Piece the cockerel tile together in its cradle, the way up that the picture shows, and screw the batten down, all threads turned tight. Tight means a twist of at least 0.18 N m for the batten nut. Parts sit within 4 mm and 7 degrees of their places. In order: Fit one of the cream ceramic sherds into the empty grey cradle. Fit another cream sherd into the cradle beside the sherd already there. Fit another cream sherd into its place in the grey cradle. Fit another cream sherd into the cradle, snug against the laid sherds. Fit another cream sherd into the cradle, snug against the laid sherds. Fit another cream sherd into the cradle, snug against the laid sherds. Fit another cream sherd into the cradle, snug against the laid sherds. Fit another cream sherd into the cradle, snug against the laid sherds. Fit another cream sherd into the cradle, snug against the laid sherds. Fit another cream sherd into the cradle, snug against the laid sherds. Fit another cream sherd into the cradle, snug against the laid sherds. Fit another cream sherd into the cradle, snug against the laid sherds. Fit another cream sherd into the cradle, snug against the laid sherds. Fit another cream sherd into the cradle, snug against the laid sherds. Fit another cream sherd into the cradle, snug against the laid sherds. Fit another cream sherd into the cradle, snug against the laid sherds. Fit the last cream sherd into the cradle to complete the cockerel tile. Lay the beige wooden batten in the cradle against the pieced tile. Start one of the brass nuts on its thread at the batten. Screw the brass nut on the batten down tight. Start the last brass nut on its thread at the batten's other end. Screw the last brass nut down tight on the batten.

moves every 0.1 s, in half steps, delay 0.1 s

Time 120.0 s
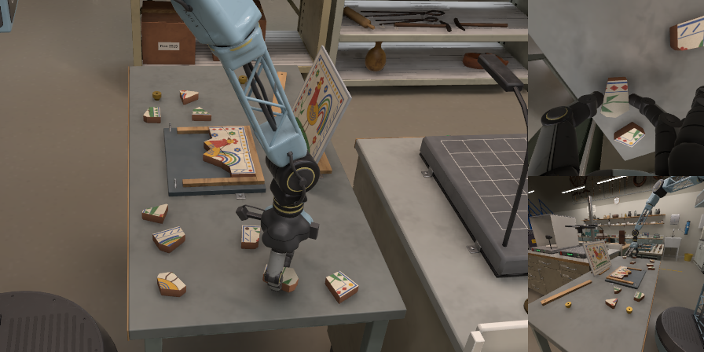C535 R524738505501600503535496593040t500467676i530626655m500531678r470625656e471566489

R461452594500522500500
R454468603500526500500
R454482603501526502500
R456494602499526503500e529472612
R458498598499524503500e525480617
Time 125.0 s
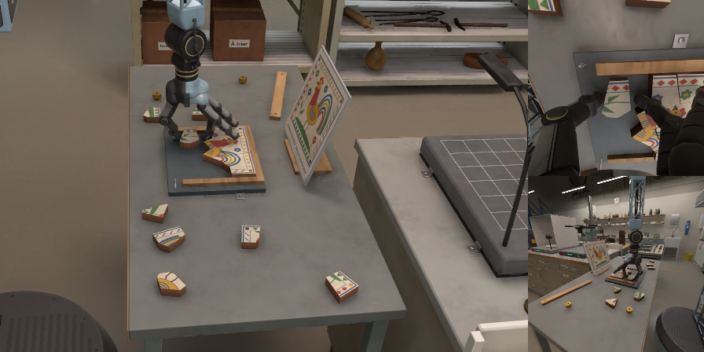C535 R467743636503600500600497506051t500467676i530626655m500542678r470625656e456559631

R497496499500502486500
R492492503501500476500e442498558
R490488499502500466500
R490488495502500458500
R487488494500500460500
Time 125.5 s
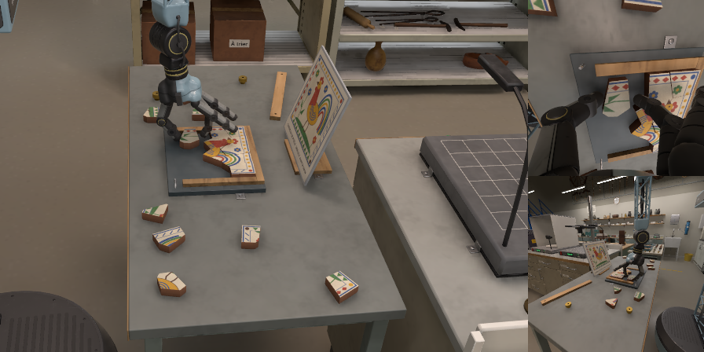C535 R466741636524597502597476505051t500467676i530626655m500541678r470626656e439560647

R490492492501500471500
R495496492500498481500
R499500491
R498500497500500496500
hold
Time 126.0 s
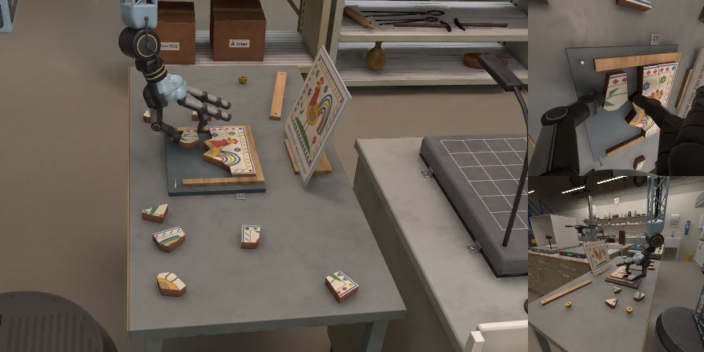C535 R465740634542591502591458505050t500467676i530626655m500541678r470626656e427564657

hold
hold
hold
hold
R508500502
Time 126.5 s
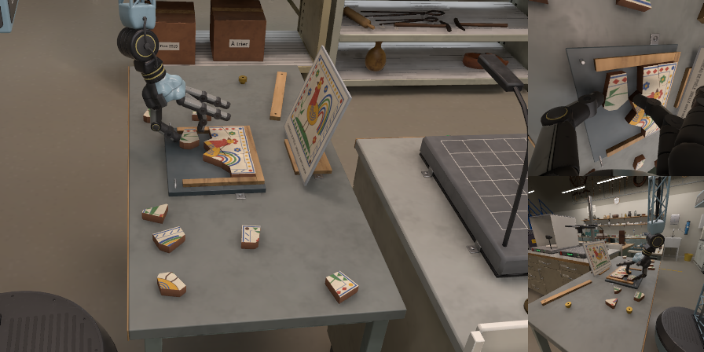C535 R465740634543590502590457505050t500467676i530626655m500541678r470626656e426564657

R518500505
R526500507
R530498509t500501500
R530498509
R527500509t500502499
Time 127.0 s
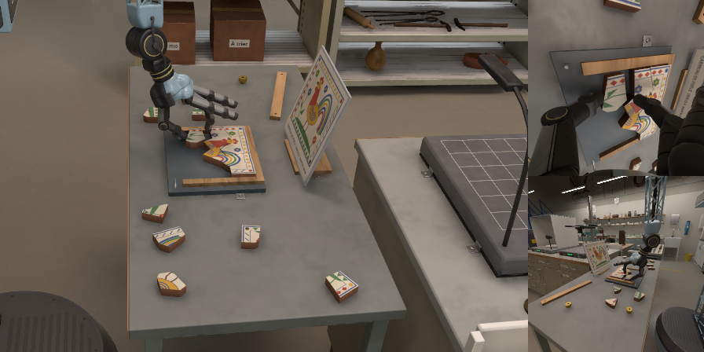C535 R471740636542591502590458505051t500467676i530626655m500541678r470626656e429564656

R522500508t500502499
R513500506t500503499
Rt500501500
R503498501
Rt500500501
